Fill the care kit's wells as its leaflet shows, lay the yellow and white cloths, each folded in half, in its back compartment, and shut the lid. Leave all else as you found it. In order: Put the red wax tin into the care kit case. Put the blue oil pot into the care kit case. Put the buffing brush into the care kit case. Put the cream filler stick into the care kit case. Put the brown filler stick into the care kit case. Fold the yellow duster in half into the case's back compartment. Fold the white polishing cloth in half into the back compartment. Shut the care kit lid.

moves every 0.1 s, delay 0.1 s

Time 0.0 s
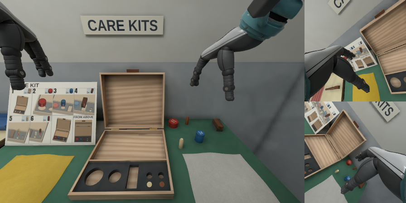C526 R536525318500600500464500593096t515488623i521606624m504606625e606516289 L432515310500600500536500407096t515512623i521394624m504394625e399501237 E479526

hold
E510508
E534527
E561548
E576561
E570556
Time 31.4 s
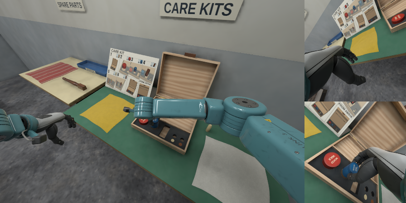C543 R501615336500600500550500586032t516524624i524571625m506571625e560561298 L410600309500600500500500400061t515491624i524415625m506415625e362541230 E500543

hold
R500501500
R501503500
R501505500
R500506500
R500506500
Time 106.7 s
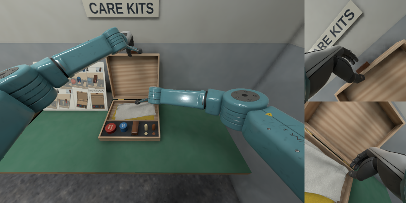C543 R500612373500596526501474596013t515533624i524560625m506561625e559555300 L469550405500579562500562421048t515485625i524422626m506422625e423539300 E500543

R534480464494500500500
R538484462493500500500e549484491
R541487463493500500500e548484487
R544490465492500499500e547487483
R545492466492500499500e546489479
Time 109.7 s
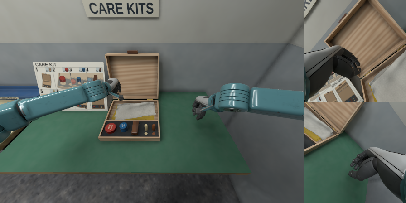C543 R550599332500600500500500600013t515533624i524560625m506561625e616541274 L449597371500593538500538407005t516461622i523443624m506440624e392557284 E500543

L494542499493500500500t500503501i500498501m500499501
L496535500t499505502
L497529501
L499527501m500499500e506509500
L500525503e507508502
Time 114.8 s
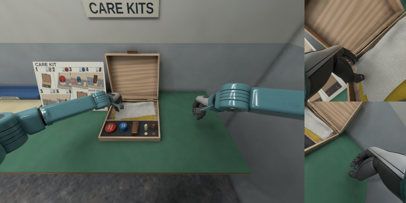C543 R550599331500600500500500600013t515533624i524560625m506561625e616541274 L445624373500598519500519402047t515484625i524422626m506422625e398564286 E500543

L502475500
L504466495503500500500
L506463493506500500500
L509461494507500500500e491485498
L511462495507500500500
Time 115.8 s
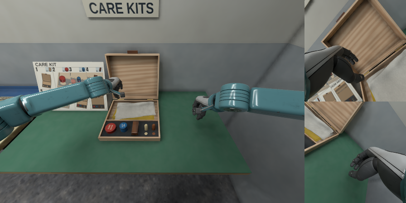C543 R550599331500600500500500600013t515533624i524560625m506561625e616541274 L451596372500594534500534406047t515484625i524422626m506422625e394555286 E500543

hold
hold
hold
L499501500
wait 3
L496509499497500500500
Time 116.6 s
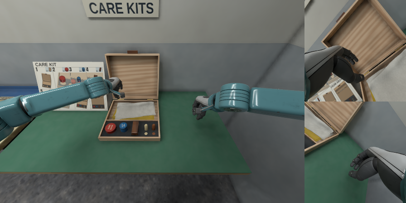C543 R550599331500600500500500600013t515533624i524560625m506561625e616541274 L451596372500594534500534406047t515484625i524422626m506422625e394555285 E500543

L493519496494500500500
L490529494493500500500
L490535494493500500500
L491538495493500500500e501509498
L494536496494500500500e503508500
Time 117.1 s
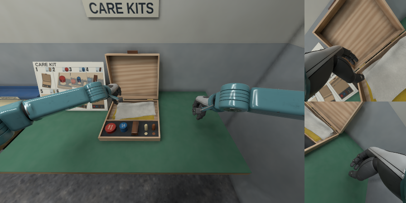C543 R550599331500600500500500600013t515533624i524560625m506561625e616541274 L447606370500597526500526403047t515484625i524422626m506422625e393558284 E500543

L496531497496500500500
L498525498
L499519499
L500514500
L500509501
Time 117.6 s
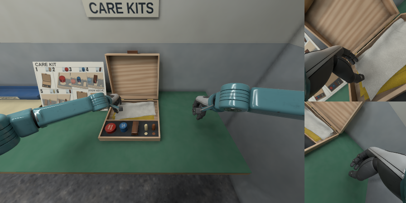C543 R550599331500600500500500600013t515533624i524560625m506561625e616541274 L445623368500598519500519402047t515484625i524422626m506422625e394563283 E500543

L500504502
L500501504
L500501506t501501500
L499501507
L499501506
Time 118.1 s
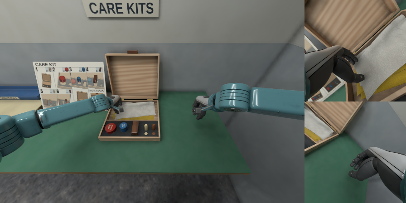C543 R550599331500600500500500600013t515533624i524560625m506561625e616541274 L445626369500598519500519402048t515485625i524422626m506422625e396565284 E500543

L499501504
hold
Lt500499500
hold
L500501500
L500501497
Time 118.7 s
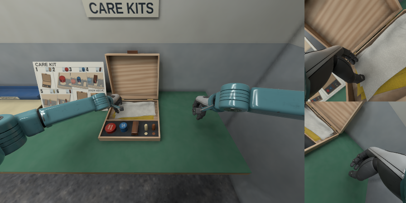C543 R550599331500600500500500600013t515533624i524560625m506561625e616541274 L445626371500598519500519402049t515486625i524422626m506422625e397564285 E500543

L500501494t500498499
L501501492
L501500492
L500498495t500502500
L499495498
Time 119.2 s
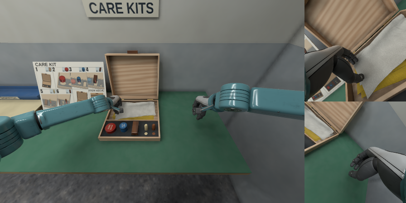C543 R550599331500600500500500600013t515533624i524560625m506561625e616541274 L445626367500598519500519402046t515483624i524422626m506422625e395565283 E500543

L498492498498502500500t500502501
L497491497496505500500
L494494496494507501500
L492499496492508501500e495486501
L493504496493507500500
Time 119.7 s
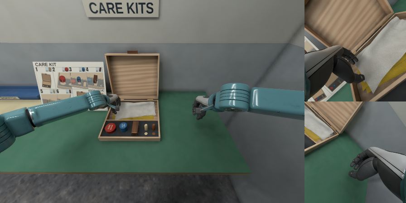C543 R550599331500600500500500600013t515533624i524560625m506561625e616541274 L443623366500599512492512401048t515485624i524422626m506422625e393561283 E500543

L496506497495505500500
L498505498
L499501500499501500500
hold
L500500500
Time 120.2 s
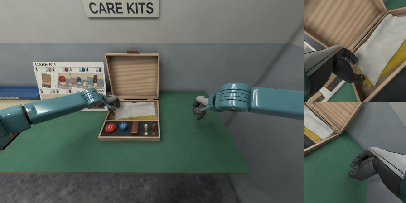C543 R550599331500600500500500600013t515533624i524560625m506561625e616541274 L441624364501600506486506401048t515485625i524422626m506422625e392559283 E500543

hold
hold
hold
L501500500
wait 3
L500503501501500500500
L501506502
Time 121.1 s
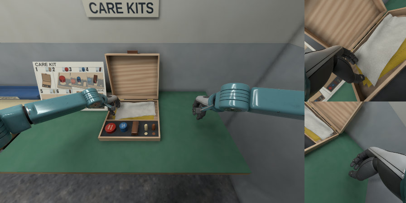C543 R550599331500600500500500600013t515533624i524560625m506561625e616541274 L442624364501600506486506401048t515485625i524422626m506422625e392559283 E500543

L501507502501500500500
L500506501
hold
hold
L501501502499500500500i500499500m500499500
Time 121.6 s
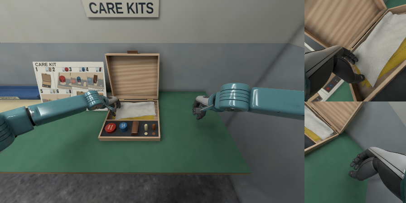C543 R550599331500600500500500600013t515533624i524560625m506561625e616541274 L442627365501600507486507401048t515485625i524422626m506422625e393561283 E500543

L501501504498500500500t500507500i500493500m500493500
L500501504t500514500i500488500m500488500
L500501503499500500500t500515499
L500501503t500513499
L500501503t500509499m500497500
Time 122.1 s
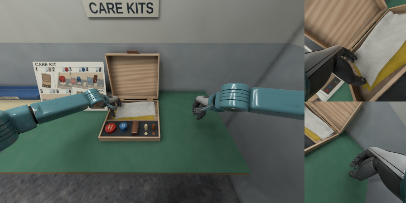C543 R550599331500600500500500600013t515533624i524560625m506561625e616541274 L442627366501600505486505401068t515495625i524412626m506412625e394560285 E500543

L501501504
L501501504m500497501
L500500502499500500500t501500500m500500501
L500500501t501492501i500502500m500503500
Lt501486501i500505500m500507499
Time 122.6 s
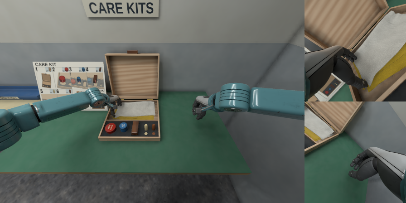C543 R550599331500600500500500600013t515533624i524560625m506561625e616541274 L442627368501600504486504401078t515503624i524410626m506410626e396560286 E500543

Lt500481501i500508500m500508499
Lt500487500
Li500505500m500505500
Li500504500m500505500
Li500504500m500505500
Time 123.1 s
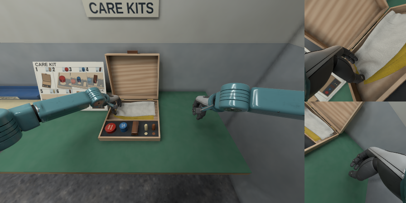C543 R550599331500600500500500600013t515533624i524560625m506561625e616541274 L442627368501600503486504401052t516485625i524418626m506418625e396560286 E500543

Li500504500m500504500
Lm500503500
Li500502500
Li500502500m500502500
hold
hold
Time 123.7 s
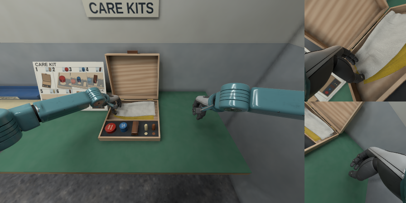C543 R550599331500600500500500600013t515533624i524560625m506561625e616541274 L442627368501600503486504401046t516484625i524423626m506425625e396560286 E500543

Lt500499500i500501500
Li500501500
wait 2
Li500501500m500501501
hold
Lm500501500
Li500501500
Lm500501500
L499497499503500500500
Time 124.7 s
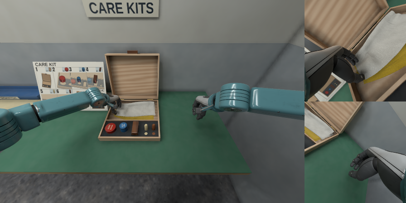C543 R550599331500600500500500600013t515533624i524560625m506561625e616541274 L442627368501600504486504401044t516484625i524425626m506426625e396560286 E500543

L499493498506500500500
L498488496509500499500i500501500
L497484494512500498500i500498500m500496500
L496485494513500498500t499505500i500492500m500491500
L497489495511500498500t499511500i500487500m500486500
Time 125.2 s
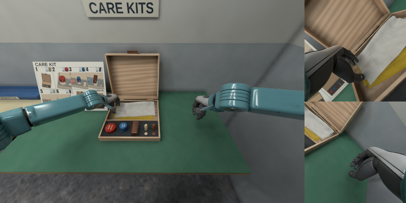C543 R550599331500600500500500600013t515533624i524560625m506561625e616541274 L442623367502599514486514402043t516484625i524425626m506427625e390561281 E500543

L499494497507500499500t500513500i500487500m500486500
Lt500509500
hold
hold
L501491500t500498500i500501500m500502500e498492501
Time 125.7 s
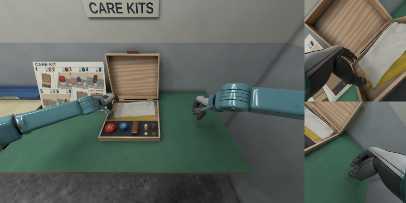C543 R550599331500600500500500600013t515533624i524560625m506561625e616541274 L441619366504596527486528405071t515496625i524411626m506410626e387563277 E500543

L502481500t500492500i500507500m500508500e497487502
L505469501t500489500i500511500m500512500e498484503
L508461503500500500500t500499500i500500499m500501500e499483504
L512456506503499499500t500491499i500503499m500504499e502484507
L516456509507498499500t500498500i500503500m500503500e506488509
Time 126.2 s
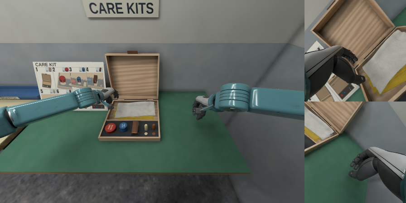C543 R550599332500600500500500600013t515533624i524560625m506561625e616541274 L443607367504596528486528405055t515488625i524418626m506418626e386556279 E500543

L519455512509497499500t500497500e510489511
L521453514509496500500t500496500m500503500
L522452515509496500500t501486498i500507499m500506498
L522452516509497499500t500498500i500502500m500502500
L522453515509497499500t500503500i500499500m500499500
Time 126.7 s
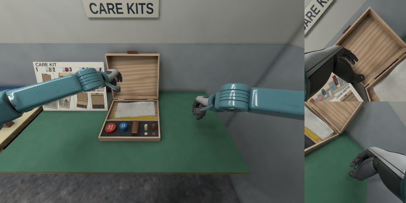C543 R550599332500600500500500600013t515533624i524560625m506561625e616541274 L453582374503591542492542409045t515482624i524422625m506422625e392550285 E500543

L522452515510497500500m500497501e520484515
L522454517511496500500i500498500e523483515
L521456520511496499500e525486514
L517464526508497499500e528488514
L513475532505498500500e530490513
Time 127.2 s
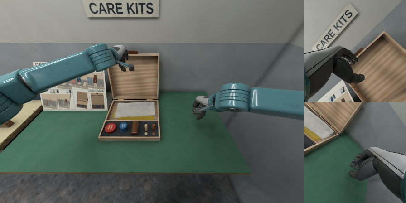C543 R550599332500600500500500600013t515533624i524560625m506561625e616541274 L464557383501582558498558418048t515485624i524422625m506422625e404542293 E500543

L508486538e530493511
L504495540e531495510
L501500533e526497507
L500502523
L499501511
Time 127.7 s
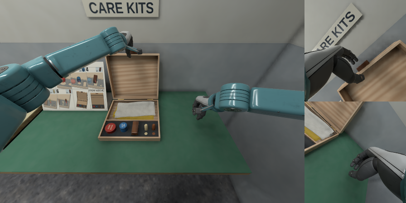C543 R550599331500600500500500600013t515533624i524560625m506561625e616541274 L469549402500579561500561421048t515485624i524422625m506422625e420538299 E500543

L500501503
hold
L500501500
hold
hold
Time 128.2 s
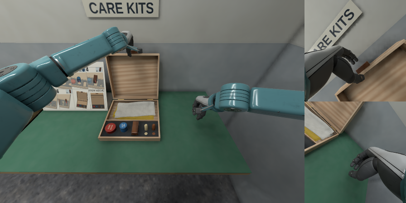C543 R550599331500600500500500600013t515533624i524560625m506561625e616541274 L469549405500579561500561421048t515485624i524422625m506422625e423538300 E500543

hold
L499500501
hold
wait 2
L501508506
L500515511
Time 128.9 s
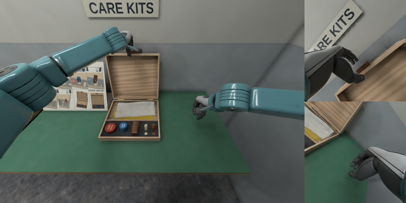C543 R550599331500600500500500600013t515533624i524560625m506561625e616541274 L468550405500579561500561421048t515485624i524422625m506422625e423538300 E500543

L500519513
L500516510
L500512503
L500506495498500500500
L500497483493500499500
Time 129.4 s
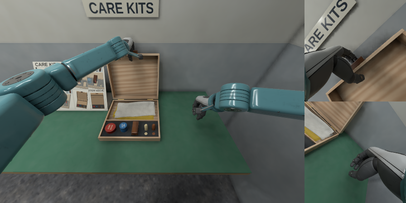C543 R550599331500600500500500600013t515533624i524560625m506561625e616541274 L468558409500579561500561421048t515485624i524422625m506422625e428542300 E500543

L499490473489500499500
L500487466486500500500e482482496
L500487464484500501500i500502500e486480496
L500488462484500500500e487482496
L500491461484500500500e487486495
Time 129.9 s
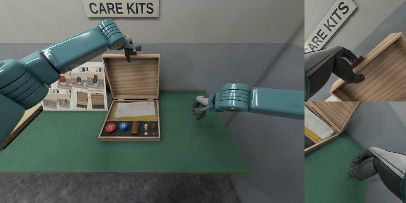C543 R550599332500600500500500600013t515533624i524560625m506561625e616541274 L468553393500591541500541409049t515485624i524421625m506421625e419536299 E500543

L500494458487500500500e483490493
L500498456492500500500
L499503456499501500500
L499509457506502500500
L498512460510504499500
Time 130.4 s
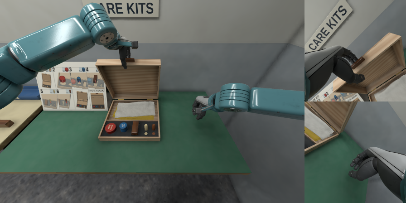C543 R550599331500600500500500600013t515533624i524560625m506561625e616541274 L468552370500595530499530405049t515485624i524422625m506421625e409532295 E500543

L498513465512507499500i500499500
L500514469512510499500i500499500e470514482
L501514473511512498500
L502514476509515498500
L503513480507517498500
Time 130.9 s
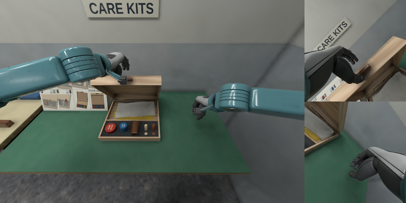C543 R550599332500600500500500600013t515533624i524560625m506561625e616541274 L468559353509587549485550415050t515486624i524421625m506421625e392541286 E500543

L504513482506518498500t500498500
L504513483507518497500
L503516481507518496500
L502518479507518496500t500498500
L501521478507518496500t500498500
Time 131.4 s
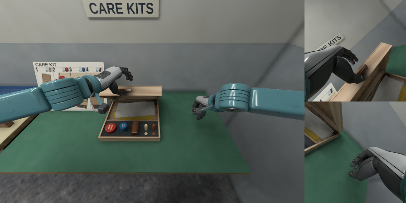C543 R550599332500600500500500600013t515533624i524560625m506561625e616541274 L471567342530579553462561431049t515486624i524421625m506421625e380549274 E500543

L500523477507517495500
L499526476506516494500
L499528477506514494500t500498500
L499529479506511494500e495528475
L500528482505509494500t499498500e500533475
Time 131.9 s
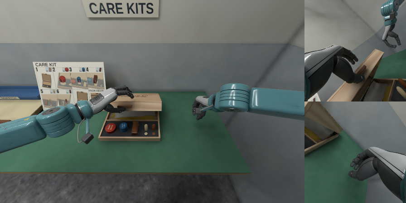C543 R550599332500600500500500600013t515533624i524560625m506561625e616541274 L471579330552568551451573452049t516485624i524421625m506421625e372560258 E500543

L500528484505508495500
L499529485504505496500t499497500
L498531486504503495500
L498533488504501495500
L498538489503498496500
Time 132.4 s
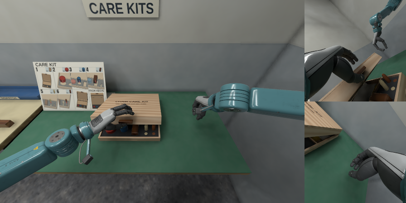C543 R550599332500600500500500600013t515533624i524560625m506561625e616541274 L471595321564558550454581464048t515484625i524421625m506421625e376581242 E500543

L498537491502497498500
L498530494501498499500t499499500
L499522496
L500517498
L500513499
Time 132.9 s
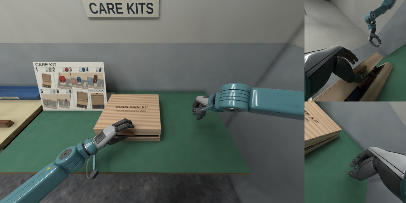C543 R550599332500600500500500600013t515533624i524560625m506561625e616541274 L470611317565555553458584465048t515484625i524421625m506421625e388598227 E500543

L500508499
L500505500
L500505500
L500505500500500500500t499499499
L500505500
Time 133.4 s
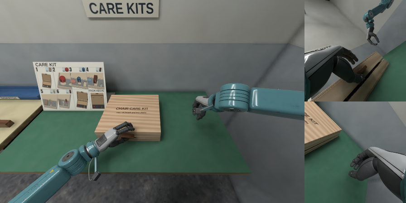C543 R550599332500600500500500600013t515533624i524560625m506561625e616541274 L470615317564555554458584465048t515485625i524421625m506421625e391600225 E500543

L500504500
L500504500t498499500
L500504500
hold
hold
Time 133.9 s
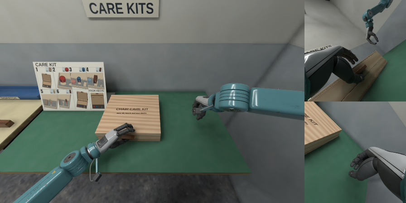C543 R550599332500600500500500600013t515533624i524560625m506561625e616541274 L471617317564555554458584465048t514484624i524421625m506421625e392602224 E500543

Lt501500500
Lt501501500
Rt500494500i500506500m500505500 L498500497
Rt500489500i500511500m500511500 L493500492
Rt500485500i500516500m500515500 L488498487
Rt500488500 L484496485
L477491487499500502500
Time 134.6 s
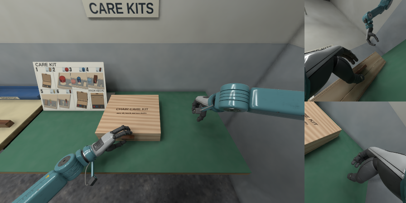C543 R550599332500600500500500600036t515522624i524573625m506573625e616541274 L467617313564555554458584465049t515485624i524421625m506421625e391600221 E500543

L470483491497500504500
L467478495496500504500
L466476496496500504500
L470478497497500504500
L479484498498500503500
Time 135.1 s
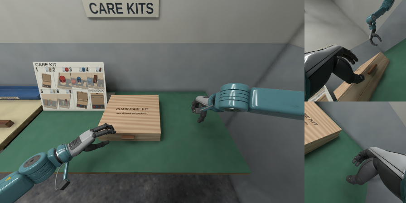C543 R550599332500600500500500600045t515517624i524577625m506577625e616541274 L450607309560562550452578460049t515485624i524421625m506421625e377585216 E500543

L488490499498500502500
hold
hold
hold
hold
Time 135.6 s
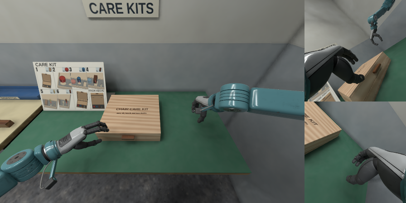C543 R550599332500600500500500600045t515517624i524577625m506577625e616541274 L445603308559565549450576459049t515485624i524421625m506421625e371577215 E500543

hold
hold
hold
hold
hold
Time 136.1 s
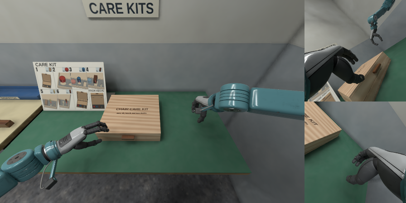C543 R550599332500600500500500600045t515517624i524577625m506577625e616541274 L446603308559565549450576459049t515485624i524421625m506421625e372577215 E500543

done
